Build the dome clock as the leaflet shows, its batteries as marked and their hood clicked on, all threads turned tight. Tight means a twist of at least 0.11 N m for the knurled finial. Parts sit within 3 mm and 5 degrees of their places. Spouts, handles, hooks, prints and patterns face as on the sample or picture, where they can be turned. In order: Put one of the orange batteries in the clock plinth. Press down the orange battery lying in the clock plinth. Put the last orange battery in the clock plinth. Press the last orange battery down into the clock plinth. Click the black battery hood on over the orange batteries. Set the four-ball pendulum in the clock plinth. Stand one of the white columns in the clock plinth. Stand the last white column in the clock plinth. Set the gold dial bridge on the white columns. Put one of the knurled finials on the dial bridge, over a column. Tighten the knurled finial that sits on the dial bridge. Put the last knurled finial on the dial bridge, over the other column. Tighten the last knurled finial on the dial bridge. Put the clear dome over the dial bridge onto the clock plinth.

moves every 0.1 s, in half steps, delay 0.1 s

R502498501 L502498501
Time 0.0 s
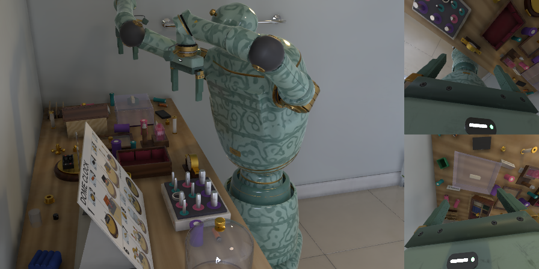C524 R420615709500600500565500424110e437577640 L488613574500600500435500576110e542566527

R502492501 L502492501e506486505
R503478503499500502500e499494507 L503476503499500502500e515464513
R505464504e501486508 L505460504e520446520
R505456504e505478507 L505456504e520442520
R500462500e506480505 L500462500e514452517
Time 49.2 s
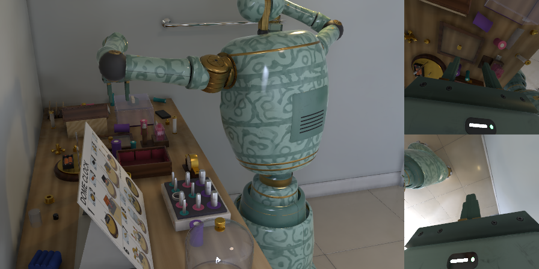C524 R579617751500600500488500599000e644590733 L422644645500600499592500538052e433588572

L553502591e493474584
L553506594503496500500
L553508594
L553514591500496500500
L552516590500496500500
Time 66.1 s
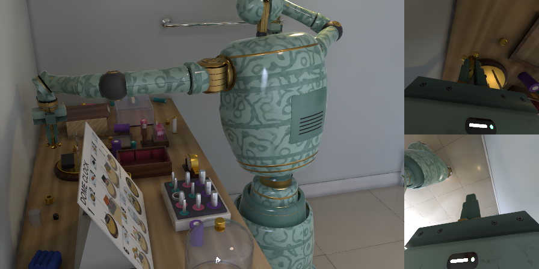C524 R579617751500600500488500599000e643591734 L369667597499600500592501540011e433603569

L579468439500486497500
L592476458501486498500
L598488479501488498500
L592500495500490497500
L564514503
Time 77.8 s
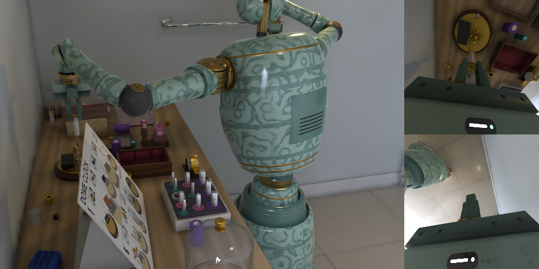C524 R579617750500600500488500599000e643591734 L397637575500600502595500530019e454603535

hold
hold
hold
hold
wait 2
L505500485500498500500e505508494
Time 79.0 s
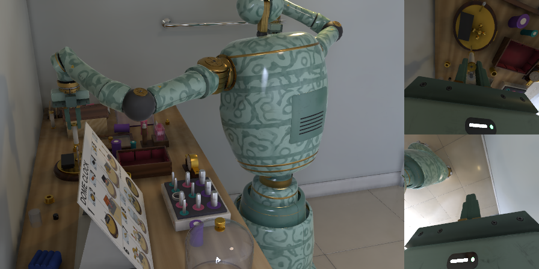C524 R579617750500600500488500599000e643591734 L398641570501600501595499531019e457605533

L502508501
L503502500
L500500497
L500500497
L500502500
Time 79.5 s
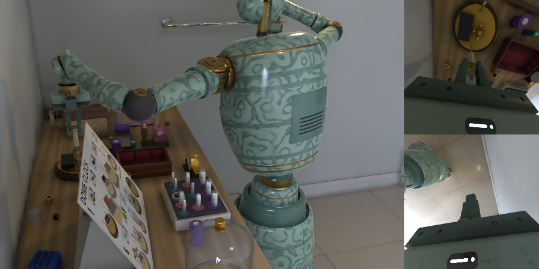C524 R579617751500600500488500599000e643591734 L397643570501600501595499531019e457605533

L500504500
hold
L500500500
hold
hold
L500510500
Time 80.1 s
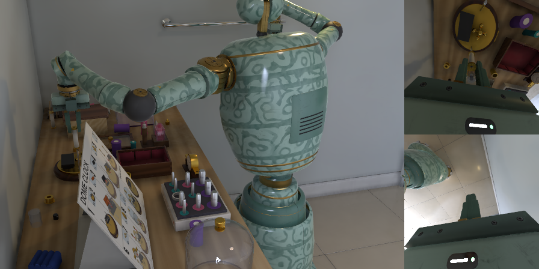C524 R579617751500600500488500599000e643591734 L397644570501600501595499531019e457606533

L500522500
L500536500
L501554498
L500580494e508520494
Re499502502 L495582496e508522497
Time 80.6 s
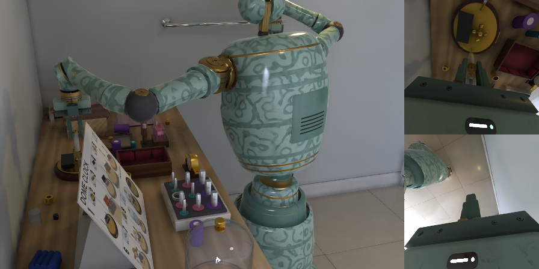C524 R580617751500600500488500599000e644591734 L398652571500600500595499531019e457606533

Re500496500 L500552500e504514498
L502534501e503506500
L500528500
L502522501500500500515
L502510501
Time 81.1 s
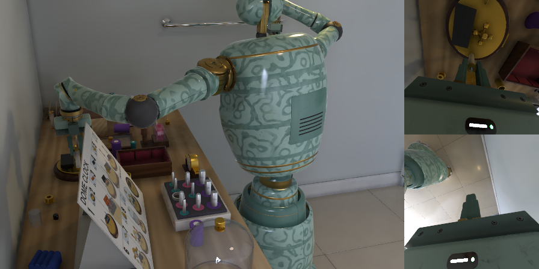C524 R579617751500600500488500599000e643591734 L397665570501600501595499531019e459610532

hold
hold
hold
hold
L500480500
R500500500500504500532 L502458501
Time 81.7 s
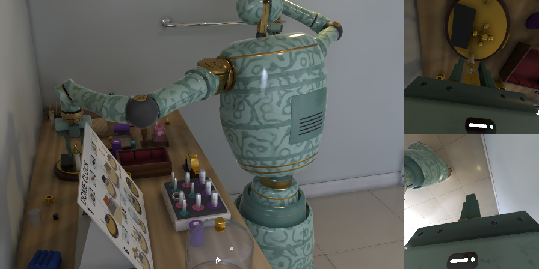C524 R579617751500600500488500599000e643591734 L397665570500600501595500531034e459610532

R501500498500520500500 L509436514
R501500498500538500500 L518424529
R502498501500558500500 L528422551e484484510
R502498501500574500500 L538428570e476486519
R500500500501586498500 L543432582
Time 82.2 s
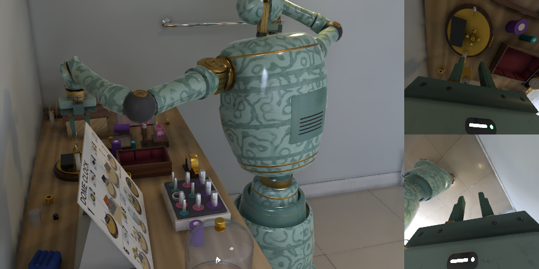C524 R579617751500600500522500598032e643592734 L402647579500600501595500531034e457606533

R501502498500594497500 L546438585
R500500500500600500500 L547440586
R500498500500604500500e502500501 L549442587
R501498498501604498500 L550444589
R501498498500600497500e500496500 L547446589e474490530
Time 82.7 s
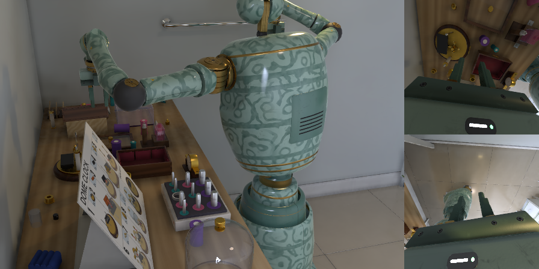C524 R579617751500600500590500544032e643593734 L414631601499600500595501531034e449601541

R500500500498586499500 L541456578e457486558
R500500500500572500500e500500500 L536462566e463488558
R500500500500568500500e503498500 L533468563498500499500e470480553
R501498498501572498500 L539464571
R503500497501574498500 L544466575
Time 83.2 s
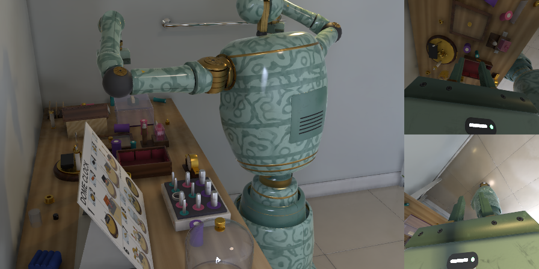C524 R579617751500600500596500471032e643592734 L424620621499600500595501531034e439596555

R500500500500566500500e500504503 L534482564e486456546
R499500502500550500500 L521496542
R500498497500528500500 L513500519
Re503494500 L506502505
hold
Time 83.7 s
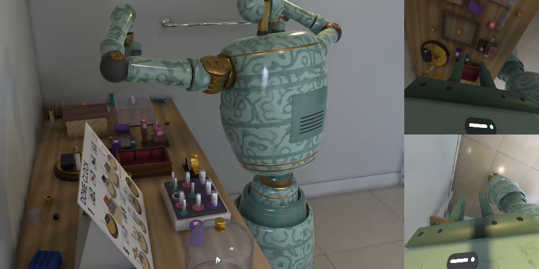C524 R579617751500600500573500432032e643593734 L431617633500600500595500531034e435588566

R502498501500500500500
hold
hold
B500500506
B499500516
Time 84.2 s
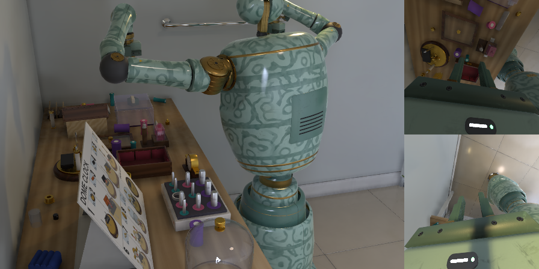C524 R579617751500600500573500432032e643592734 L430617633500600500595500531034e435588566

B499501527
B499502538
B499502548
B498501557
B498501564
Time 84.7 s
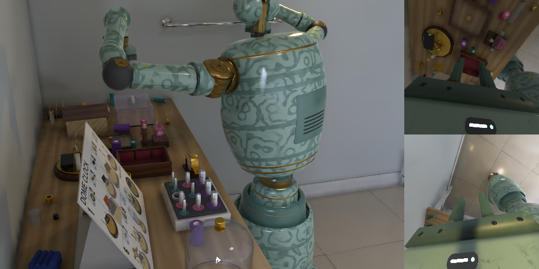C524 R560617750500600500582500442032e628592741 L428617614500600500590500544034e440588550

B498502571
B497503575
B497503577
B497502580
B498502580
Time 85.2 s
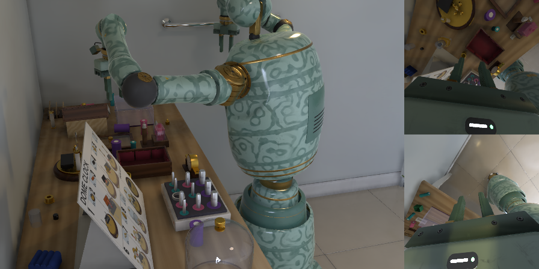C524 R523617739500600500594500466032e592592749 L432617573500600500575500566034e460589516

B498502577
B498502572
B497502568
B498502561
B498502552
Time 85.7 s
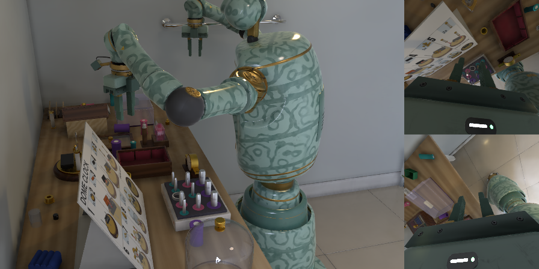C524 R489617719500600500600500493032e552592748 L448617535500600500554500584034e491589487

B499502544
B499501534
B499500522
R502500501 B499500511
B500500505
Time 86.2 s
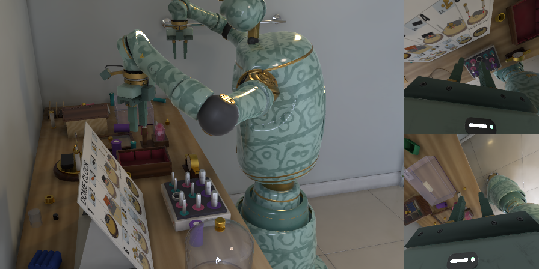C524 R475617707500600500600500507032e532592742 L458617518500600500542500591034e510589476

B500498508
B499495517
B498492526
B498489534
B497487543
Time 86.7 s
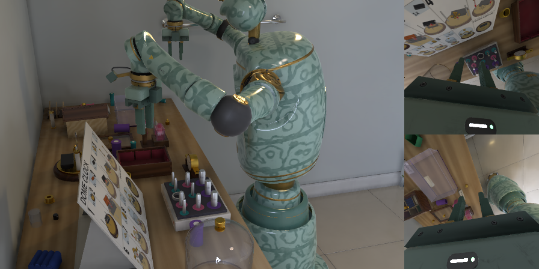C524 R470617703500600500599500512032e525592742 L465617514500600500537500593034e517588474

B497485550
B497483555
B496481562
B496480567
B496478572
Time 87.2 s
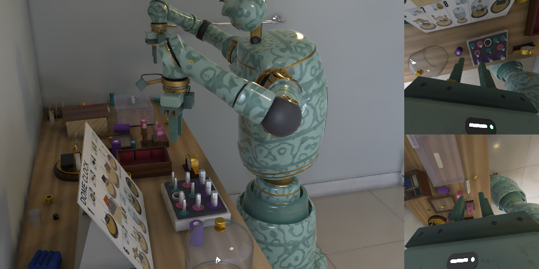C524 R454617689500600500595500532032e502592738 L487617503500600500517500598034e545589474

B496476577
B496476579
B496475582
B495475583
B495475584
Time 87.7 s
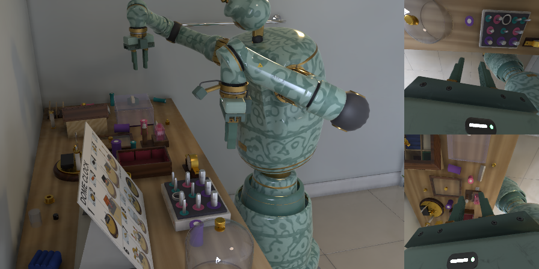C524 R437617663500600500581500559032e469592725 L523617495500600500488500599034e585589484

B496475582
B496475582
B496476580
B496477576
B496478573
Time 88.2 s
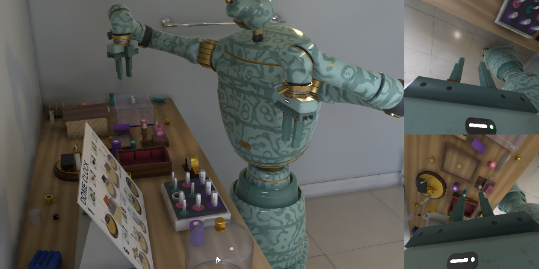C524 R428617633500600500560500580032e439592701 L561617498500600500458500591034e624589507

B496479569
B496480564
B496482557
B497485550
B497487544
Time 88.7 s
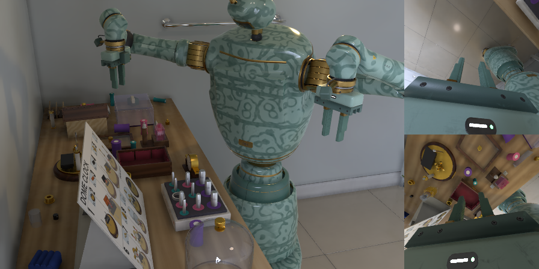C524 R427617608500600500539500592032e422592676 L589617509500600500438500578034e649589534

B498489536
B498492528
B499494521
B499497511
hold
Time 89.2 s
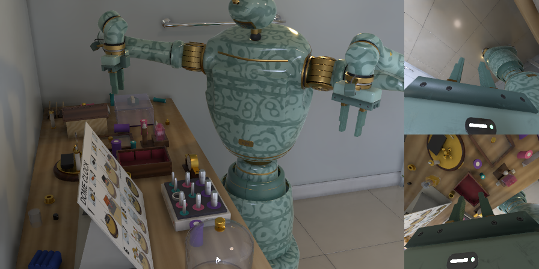C524 R429617596500600500528500596032e416592661 L601617516500600500429500571034e659589549

hold
R487494512500512500500
R471492525500526500500
R452498540498542499500
R438506553498554499500
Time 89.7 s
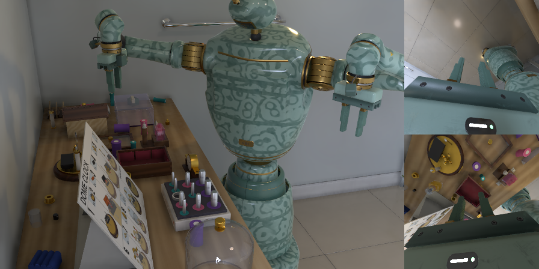C524 R425616600500600500540500592032e416593663 L601617516500600500429500571034e659589550

R429514560500562500500
R428518562500564500500
R429520560500564500500
R428522562500564500500
R425524562500566500500
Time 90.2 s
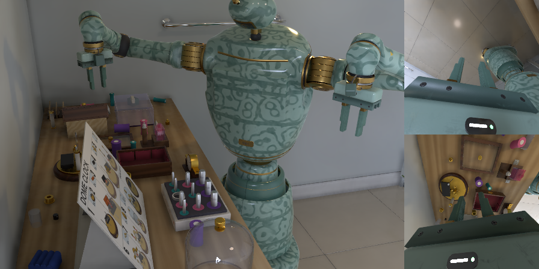C524 R406621615501600498584500555032e419597679 L601617516500600500429500571034e659589550

R426526560499564502500
R426526560499564502500
R425528562499564502500
R426528560499564502500
R426528560499566502500
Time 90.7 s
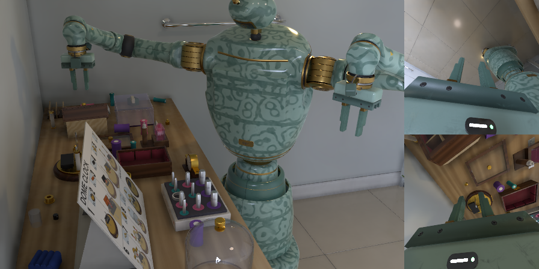C524 R386628632500600496600500497032e423600689 L601617516500600500429500571034e659589550

R426530560499566502500
R426532560499564502500
R425534562499564502500
R425534559500564503500
R423536561500564503500
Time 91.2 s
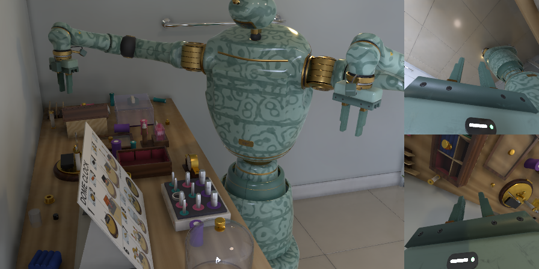C524 R366637649498600495580499440032e424601692 L601617516500600500429500571034e659589550

R426538558500562503500
R430542556499560504500
R438542550499552504500
R458540533500536503500
R478534513500518503500
